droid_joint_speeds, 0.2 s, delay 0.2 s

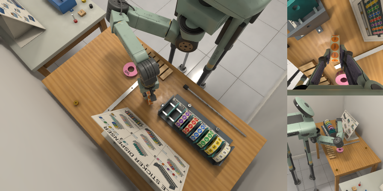R joints 63 104 -69 131 -65 96 12, 549 37 88, -1 0 -100, 87 -50 -1, 25. Torso joints 583. Base. Camera 768 251 904, -22 -26 -94, -70 72 -3

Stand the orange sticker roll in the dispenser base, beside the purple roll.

[-0.15, 0.19, 0.10, -0.27, 0.16, 0.05, 0.18, 1.00, 0.000, 0.000, 0.000, 0.00]
